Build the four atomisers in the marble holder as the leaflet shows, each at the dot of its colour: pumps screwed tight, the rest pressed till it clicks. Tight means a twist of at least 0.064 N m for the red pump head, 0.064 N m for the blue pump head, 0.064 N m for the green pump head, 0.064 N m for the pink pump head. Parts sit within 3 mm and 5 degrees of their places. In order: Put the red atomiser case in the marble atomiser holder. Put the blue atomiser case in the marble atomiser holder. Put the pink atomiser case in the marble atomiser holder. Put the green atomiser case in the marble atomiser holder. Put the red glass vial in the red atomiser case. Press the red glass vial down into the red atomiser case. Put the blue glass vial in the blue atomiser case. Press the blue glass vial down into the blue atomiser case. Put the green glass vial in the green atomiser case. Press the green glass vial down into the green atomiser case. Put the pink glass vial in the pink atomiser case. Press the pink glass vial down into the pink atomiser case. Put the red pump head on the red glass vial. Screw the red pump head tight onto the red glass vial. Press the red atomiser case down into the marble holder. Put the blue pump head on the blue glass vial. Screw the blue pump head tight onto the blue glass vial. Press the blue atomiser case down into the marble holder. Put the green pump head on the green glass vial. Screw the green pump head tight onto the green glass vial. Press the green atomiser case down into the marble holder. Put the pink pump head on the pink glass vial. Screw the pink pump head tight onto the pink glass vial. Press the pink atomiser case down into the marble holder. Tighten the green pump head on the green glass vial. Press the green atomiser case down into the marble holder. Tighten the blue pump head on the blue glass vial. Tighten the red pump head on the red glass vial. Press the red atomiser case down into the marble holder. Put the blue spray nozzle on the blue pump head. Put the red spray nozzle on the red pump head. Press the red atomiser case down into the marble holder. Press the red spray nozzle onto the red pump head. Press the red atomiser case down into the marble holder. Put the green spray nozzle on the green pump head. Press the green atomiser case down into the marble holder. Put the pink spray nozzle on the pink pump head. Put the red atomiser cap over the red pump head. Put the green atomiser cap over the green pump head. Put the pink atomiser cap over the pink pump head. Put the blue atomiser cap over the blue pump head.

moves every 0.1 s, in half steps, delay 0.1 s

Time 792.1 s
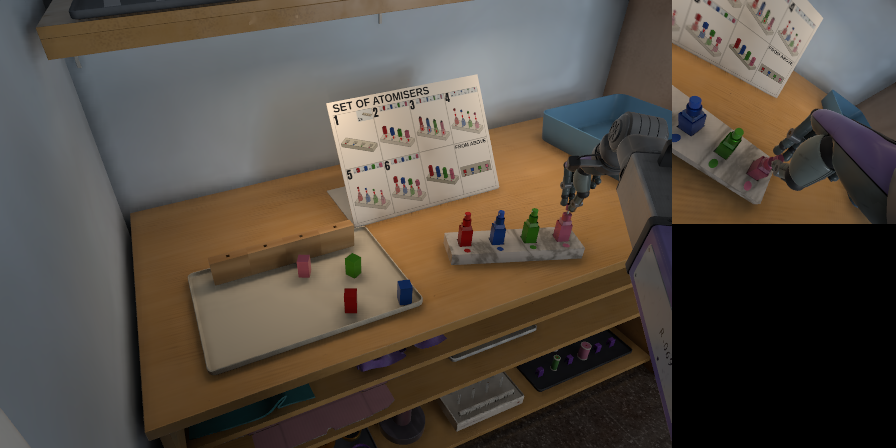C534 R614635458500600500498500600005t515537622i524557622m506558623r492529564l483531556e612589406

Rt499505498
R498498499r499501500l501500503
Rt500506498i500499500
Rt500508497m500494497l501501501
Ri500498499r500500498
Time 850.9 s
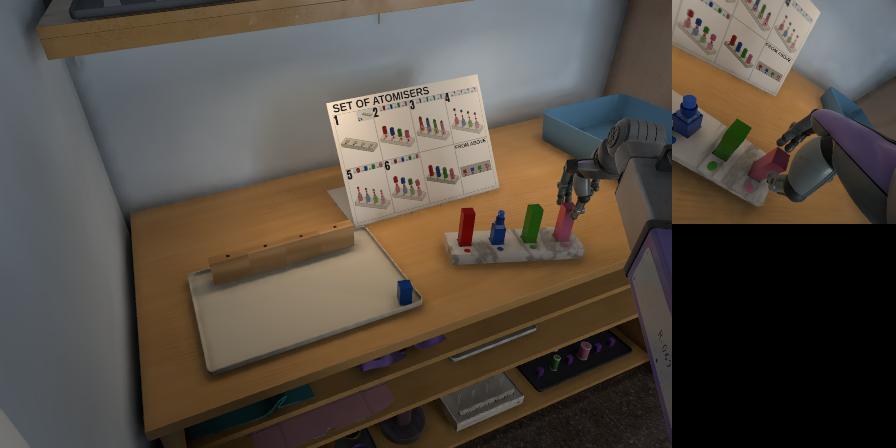C534 R614637459499600501502499600037t515522622i524573623m507573622r492530574l482531564e612591406

R487446494l500501506
R467430486500498500500r500501501
R439430474500496500500
R418442466500496500500
R401458461500496500500
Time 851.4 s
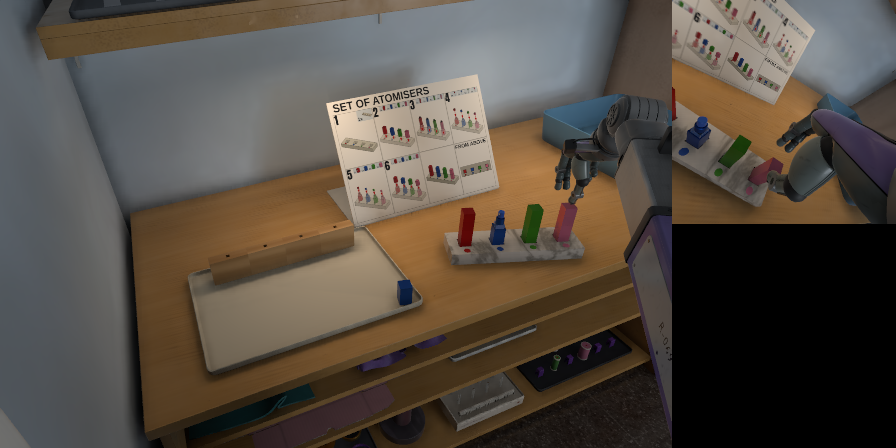C534 R609625456499600501501499600037t515522622i524573623m507573622r491532579l482532570e607581404

R396470457500496500500
R394478456498494501500
R394484456
R392488456499496502500
R394492456500496500500
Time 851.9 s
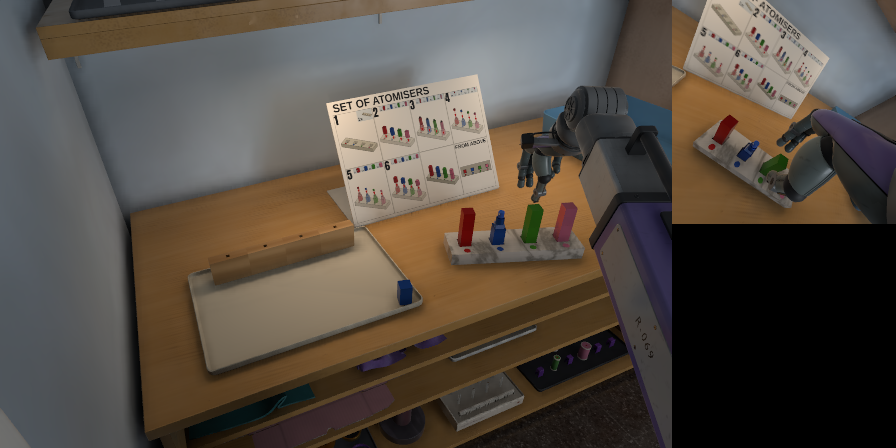C534 R584618446499600500497500600037t515522622i524573623m507573622r491532579l482532570e588575394

R394496456500494500500
R392498456
R392500456499494502500
R392498456
R394500456498494499500
